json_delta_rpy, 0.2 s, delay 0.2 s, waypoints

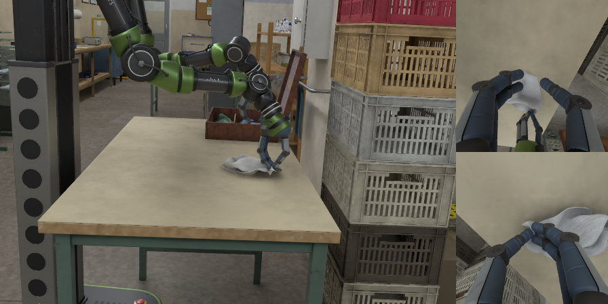R 610 -69 896, 0 0 -100, -95 32 0, 0, tips 0 -7 147, 12 8 147, -12 5 147. L 542 127 992, 0 0 -100, 97 26 -1, 26, tips 0 22 145, 12 -21 147, -12 -21 147. Base. Camera 593 -1505 1286, -8 97 -25, 99 9 5

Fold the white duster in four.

{"right": {"position": {"x": -2.5, "y": -19.6, "z": -1.9}, "thumb": {"thumb_x": 0.0, "thumb_y": 17.7, "thumb_z": -8.8}, "index": {"index_x": 0.0, "index_y": -12.9, "index_z": -5.8}, "middle": {"middle_x": 0.0, "middle_y": -11.7, "middle_z": -5.3}}, "left": {"position": {"x": -0.6, "y": -0.9, "z": 0.6}, "thumb": {"thumb_x": 0.0, "thumb_y": 0.1, "thumb_z": 0.0}, "index": {"index_x": 0.0, "index_y": -0.6, "index_z": 0.4}, "middle": {"middle_x": 0.0, "middle_y": -0.6, "middle_z": 0.4}}, "base": {"forward": 0.3, "left": 0.4, "turn_left": 0.0}}
